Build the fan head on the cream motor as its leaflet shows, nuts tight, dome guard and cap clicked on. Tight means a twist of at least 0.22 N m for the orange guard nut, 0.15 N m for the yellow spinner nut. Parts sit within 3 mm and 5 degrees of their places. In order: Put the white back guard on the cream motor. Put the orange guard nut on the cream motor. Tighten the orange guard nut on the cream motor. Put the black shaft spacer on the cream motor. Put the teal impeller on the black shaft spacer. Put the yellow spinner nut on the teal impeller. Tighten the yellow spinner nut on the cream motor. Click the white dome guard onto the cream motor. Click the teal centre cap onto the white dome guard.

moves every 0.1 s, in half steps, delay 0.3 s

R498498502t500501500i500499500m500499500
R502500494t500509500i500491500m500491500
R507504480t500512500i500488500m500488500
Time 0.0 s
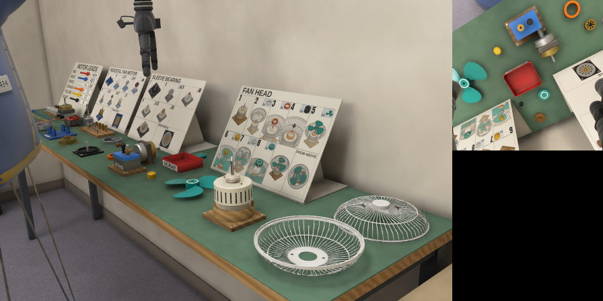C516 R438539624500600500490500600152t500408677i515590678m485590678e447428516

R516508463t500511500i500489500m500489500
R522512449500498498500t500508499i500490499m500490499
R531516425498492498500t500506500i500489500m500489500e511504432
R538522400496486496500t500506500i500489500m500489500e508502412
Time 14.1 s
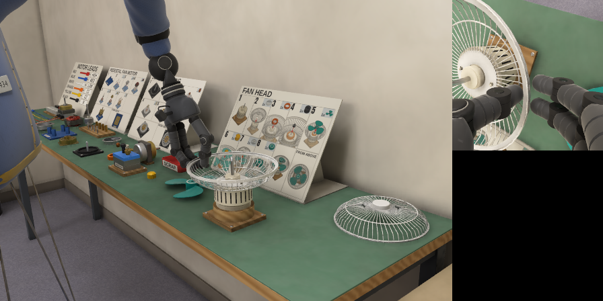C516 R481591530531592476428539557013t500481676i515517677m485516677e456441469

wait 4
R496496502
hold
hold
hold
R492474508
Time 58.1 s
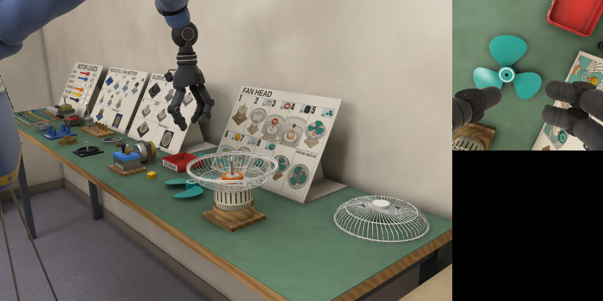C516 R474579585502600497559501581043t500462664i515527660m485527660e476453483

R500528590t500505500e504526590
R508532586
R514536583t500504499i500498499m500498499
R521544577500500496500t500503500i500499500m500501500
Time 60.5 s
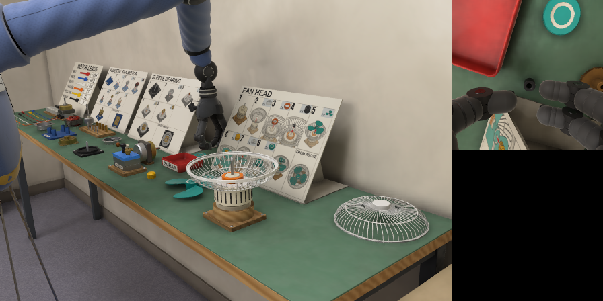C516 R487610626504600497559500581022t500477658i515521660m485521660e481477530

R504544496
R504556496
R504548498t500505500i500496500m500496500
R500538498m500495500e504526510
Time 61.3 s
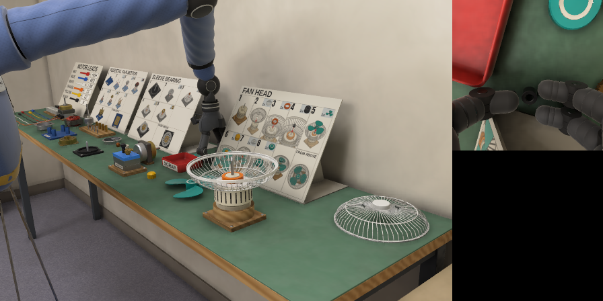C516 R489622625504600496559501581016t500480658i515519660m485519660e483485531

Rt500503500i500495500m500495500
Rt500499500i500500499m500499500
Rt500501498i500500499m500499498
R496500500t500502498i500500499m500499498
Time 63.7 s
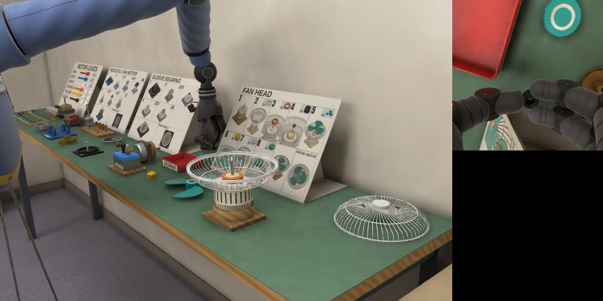C516 R487611626504600496559501581005t500485658i515512660m485512660e481477531

R479438431500500502500e501458426
R486442411e504464406
R494450398500500502500e505470394
R501458392e503476386
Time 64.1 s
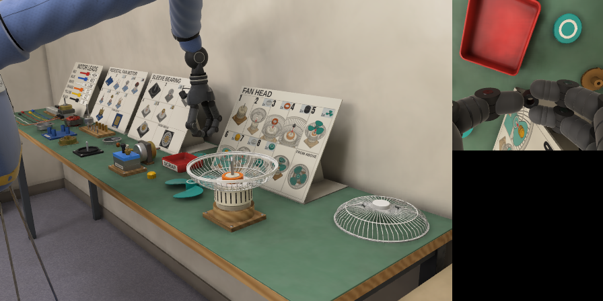C516 R480596622505600497559500581005t500485658i515512660m485512660e479468524

R505464386e499482384
R509468384e495486382
R513474384500500502500e491490380
R517478385e487494381
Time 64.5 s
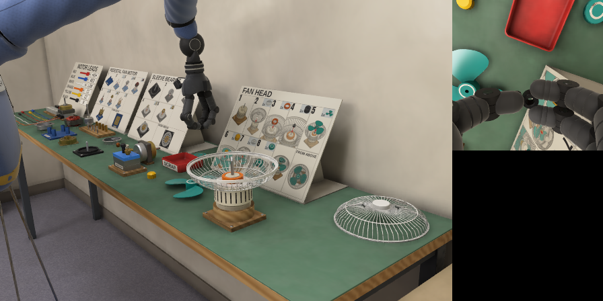C516 R479586601505600498559499581005t500485658i515512660m485512660e480460502

R521480383e483500381
R525480383e479504383
R525484387t500502500m500497498e475508385
R529486387e473514387
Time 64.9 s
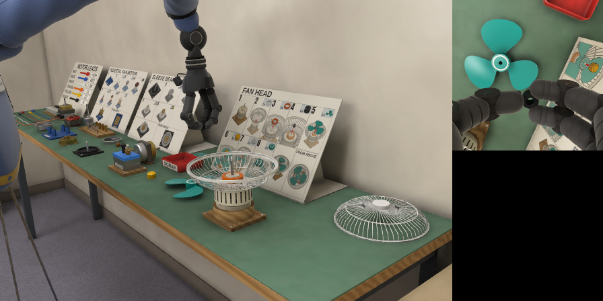C516 R481581580504600499559499581005t500485658i515512660m485512660e477457476

R529490387e469514389
R533490389500500500500e465518392
R535494389e464526396
R537498387e462528402
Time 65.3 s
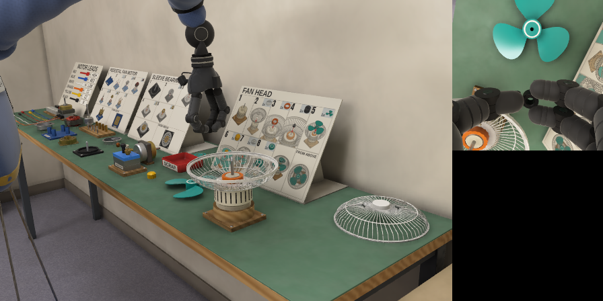C516 R488577552504600499558499581005t500484659i515512660m485512660e472458450

R537506395t500504498m500497499e466528414
R534512407e471530429
R527518435e482528451
R514520465e493522476
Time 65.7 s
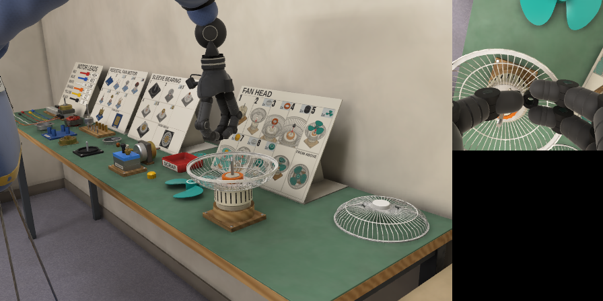C516 R496577528503600500558498581005t500484659i515511660m485512660e464463428

R505512488
hold
R498496502
hold
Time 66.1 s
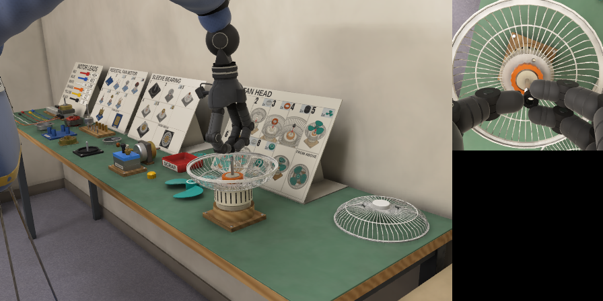C516 R502580514503600500558498581004t500485659i515512660m485512660e459468417

hold
R496502502
R496508502
R496512500
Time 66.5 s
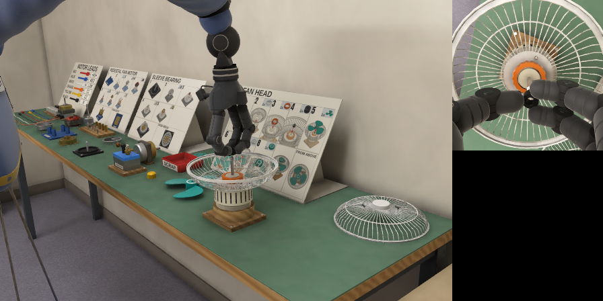C516 R502581513504600499558499581004t500485659i515512660m485512660e459468417

R496514500
R496522500
R498534502
R498540500
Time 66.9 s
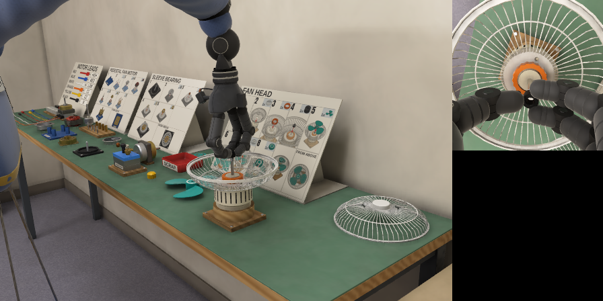C516 R502583513504600499558499581004t500485659i515512660m485512660e460469417

R498538500e508518500
R496530500
R496520500
R498508500
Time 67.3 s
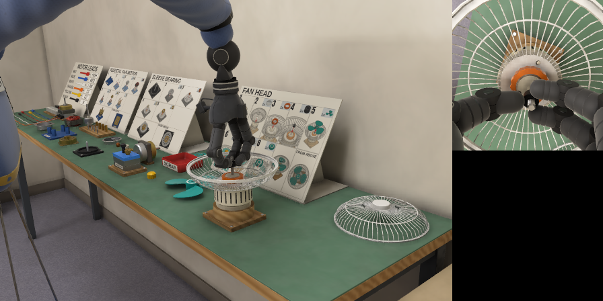C516 R502590513503600499558499581004t500485659i515512660m485512660e462472417

hold
hold
Rt500501499i500499499m500498499
R498498500500498500500t500499500i500499500m500499500
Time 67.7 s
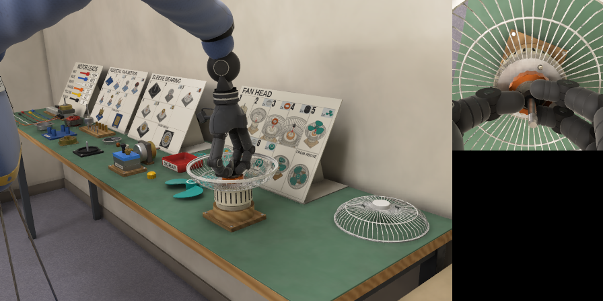C516 R502595513504600499558499581004t500485658i515512660m485512660e463474418

Rt500498500i500502500m500502500
Rt500497500i500503500m500503500
Rt500496500i500505500m500504500
Rt500493500i500509500m500509500
Rt500495500i500510501m500509500
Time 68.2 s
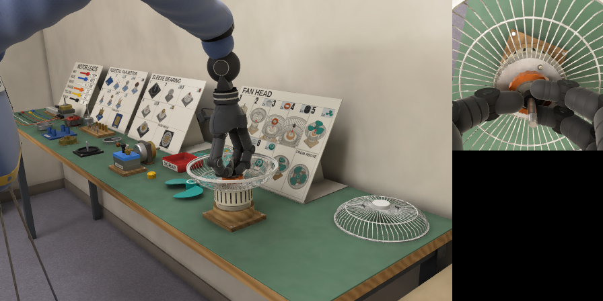C516 R502595513504600499558499582006t500484658i515512660m485512660e463474418

hold
R496496502i500503500m500502500
Ri500501500
Ri500499500m500499500
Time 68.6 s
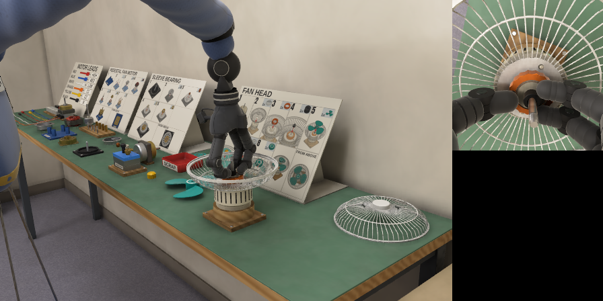C516 R502595513504600499558499582020t500478658i515520660m485520660e463474418

R498496504
hold
Ri500499500
hold
hold
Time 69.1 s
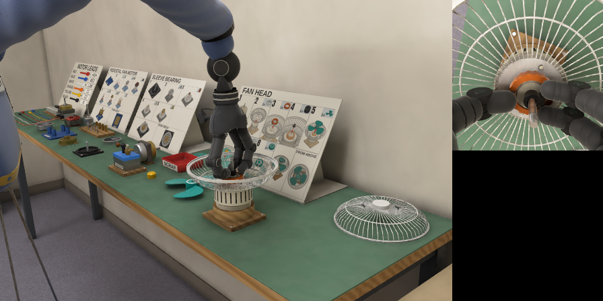C516 R502595513504600499558499582023t500477658i515522660m485522660e463474418

R496482500
R496462500
R496436502e484476491
R496422504t500495500i500505500m500504500e482468493
R489432516500498500500t500490500i500511500m500510500e490470504
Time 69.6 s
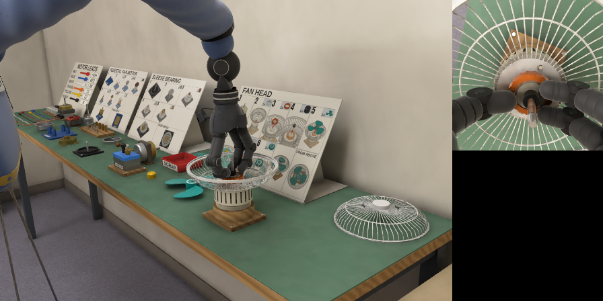C516 R502594513503600499558499582022t500477658i515522660m485522660e462474418

R483454529500494502500i500510500
R469476559498484502500
R454490588498472502500e529476565
R441506612498458502500e540478586
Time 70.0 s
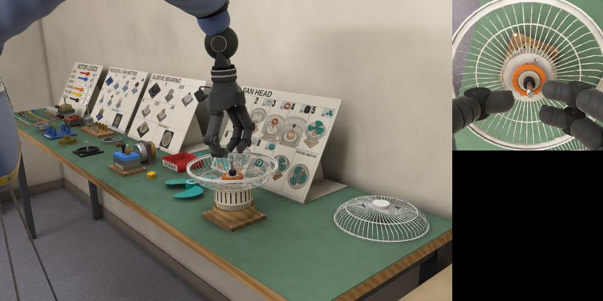C516 R502582513504600500558498582026t500475658i515524660m485524660e459467417

R435516621500448502500e544482598
R431530625500442504500e547490606
R433542621502440504500e545500612
R439558611502444504500
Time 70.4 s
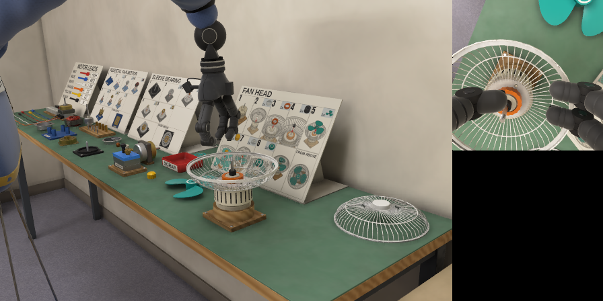C516 R495578527503600499545499589042t500467658i515532660m485532660e465462430

R445568604502448502500
R457576580502462502500e540540586
R472576553502476500500e531544559
R485560525504488500500e521540527
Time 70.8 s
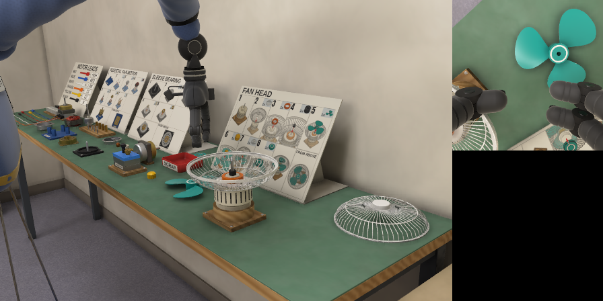C516 R479587555501600499500501600042t500467658i515532660m485532660e475460456

R492538508
R498516502
hold
R498498502500500500500
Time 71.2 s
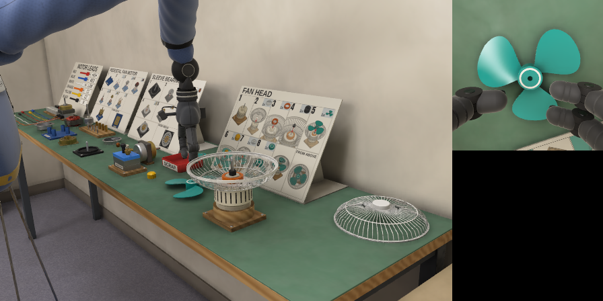C516 R473603567500600499479501598042t500467658i515532660m485532660e481467472

hold
R498502500
R498520500500510500500
R498540502500518500500
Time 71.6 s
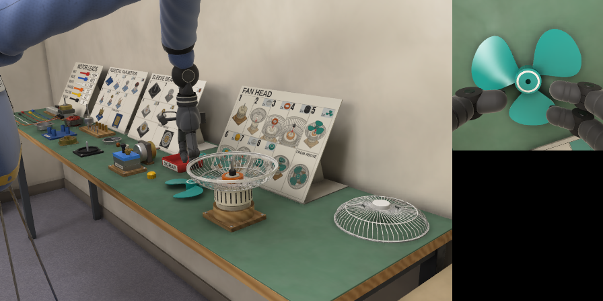C516 R473605568500600500479500598042t500467658i515532660m485532660e482469472

R500550502500516500500
R498550502t500506500i500496500m500496500e511534513
R498538500500502498500i500495500m500495500e508524508
R496526500t500506500i500495500m500495500
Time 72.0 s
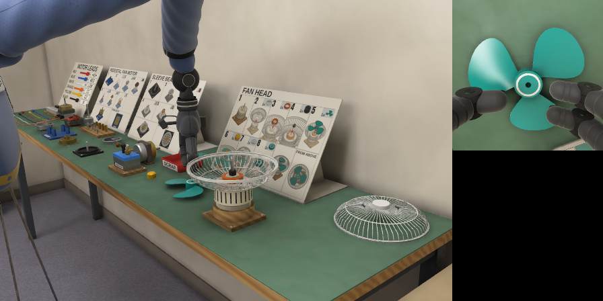C516 R473609568500600500485500599042t500467658i515532660m485532660e483473472

R496510500i500495500m500495500
Ri500495500m500495500
Rt500496501i500499500m500499500
R498500502t500498500i500499499m500499499
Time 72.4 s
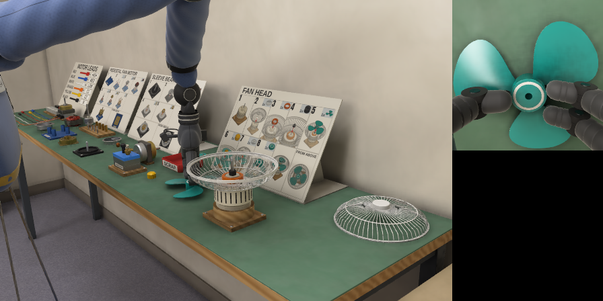C516 R473618568500600500489500599034t500472658i515529660m485528660e485478475

Rt500500499i500498498m500498498
Rt500505499i500495498m500495498
hold
Ri500495499m500496499
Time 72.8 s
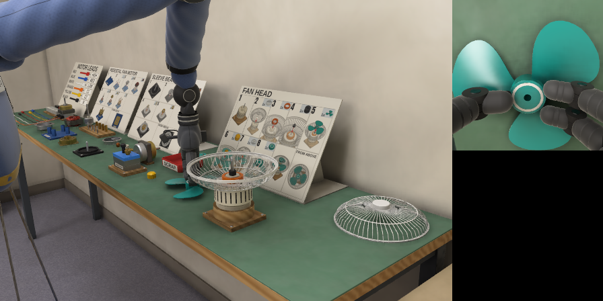C516 R473619568500600500489500599030t500473657i515525660m485525660e485478475

Rt500503500m500496499
R498490500i500496499
R498478500t500501501i500498500m500498500
R498462502t500501500i500498500m500498500
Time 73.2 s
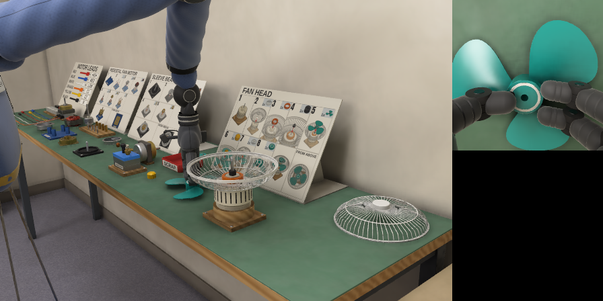C516 R473619568500600500489500599023t500477656i515522659m485522659e485478475

R496452502t500502500i500498500m500497500
R496452502t500503502i500497502m500497502
R498470502t500503502
R500486502t500503502i500497502m500497502e498492498
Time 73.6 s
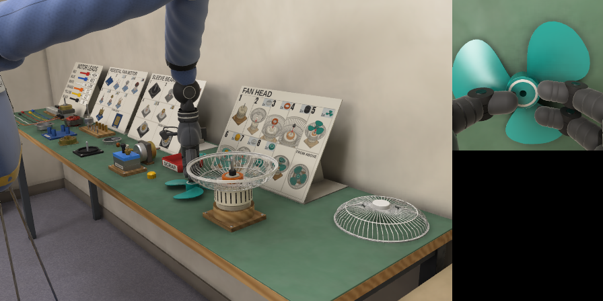C516 R473615568500600500489500599018t500478657i515519658m485519658e485476474

Rt500504500i500495500m500496500e500498500
Rt500504500i500495500m500495500
Rt500504500i500495500m500495500
Rt500504500i500495500m500495500
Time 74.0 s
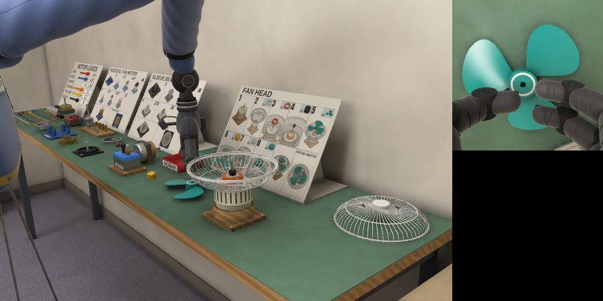C516 R473609568500600500489500599012t500482658i515516660m485516660e483472472

R498490500t500491500i500511500m500511500
R496476500t500481502i500521500m500521500
R496474502t500481500i500521500m500521500
R498484502
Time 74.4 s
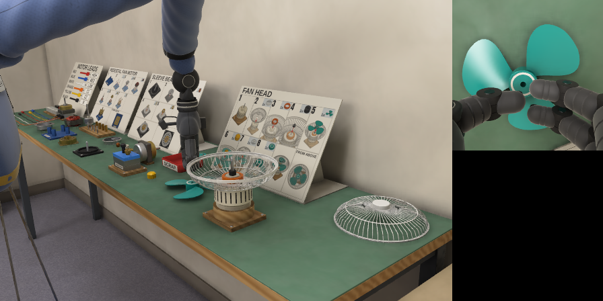C516 R473609568500600500489500599002t500486658i515511660m485511660e483472472

hold
hold
hold
hold
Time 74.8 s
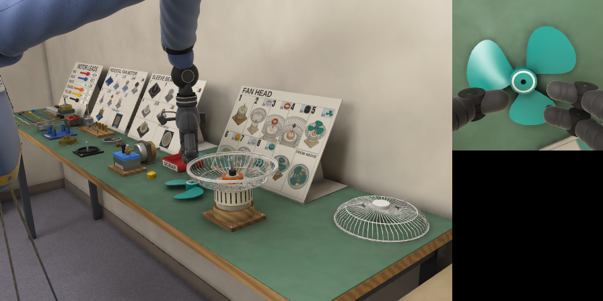C516 R472605568500600500489500599040t500468659i515530660m485530660e482470471

hold
R498498500
R498498498
hold
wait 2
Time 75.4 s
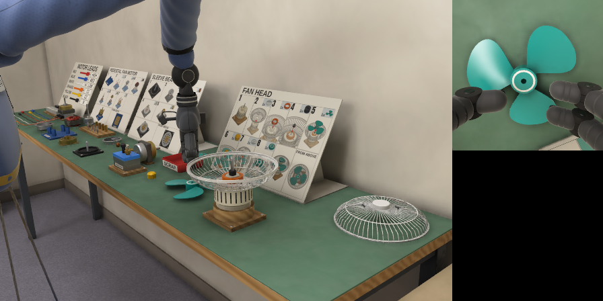C516 R473605568500600500489500599043t500466658i515532660m485532660e482470471

R498520498500496500500
R498542492500490500500
R498552492e512534503
R498548496500496500500t500506500i500496500m500496500e510528508
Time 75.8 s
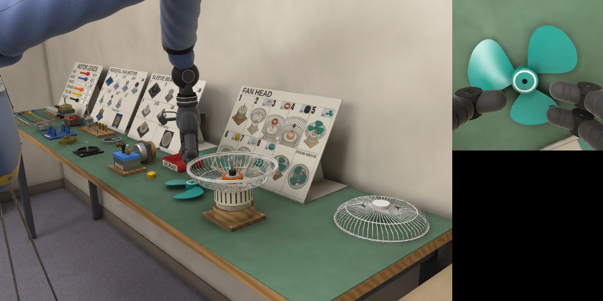C516 R473605567500600500489500599043t500466658i515532660m485532660e482470471

R498538500i500495500m500495500e510528504
R496526500t500506500i500495500m500495500e508526498
Ri500495500m500495500e504514498
R498502500t500502500i500495500m500495500
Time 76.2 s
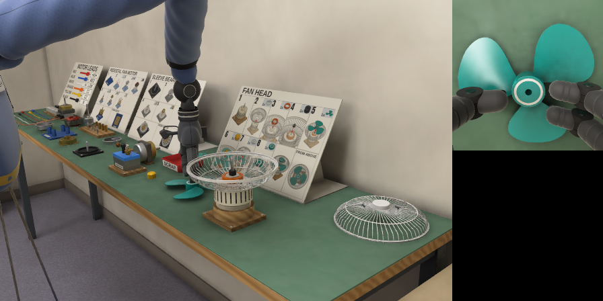C516 R473616566500600500484500599039t500469658i515531660m485530660e484476472

Rt500496501i500499500m500495500
Rt500498500i500498499m500498499
Rt500501499i500497498m500497498
Rt500504499i500496498m500496498
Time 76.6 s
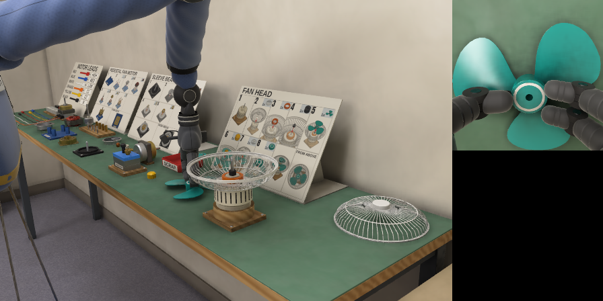C516 R473618566500600500484500599031t500473658i515526661m485526661e485478473

Rm500496498
Rt500504500i500495499m500495499
R496496500t500504500i500495499m500496499
R496490500m500496499
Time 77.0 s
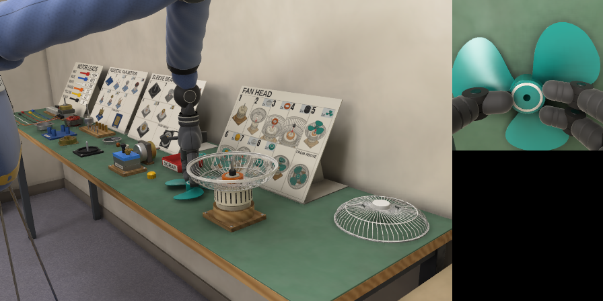C516 R473619566500600500484500599027t500474656i515524659m485523659e485478473

R498480502t500503500i500496499m500496499
R498464502t500503499i500496499m500496499
R498450502t500503500
R498454502t500502502i500498502m500497502
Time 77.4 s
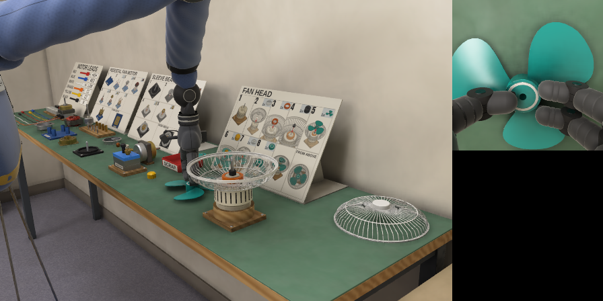C516 R473618566500600500484500599019t500478656i515520658m485519659e485478473

R498474502t500502502i500498502e494484496
R498492502t500503502i500497502m500497502
Rt500504501i500496501m500496501
Rt500504500i500495500m500495500
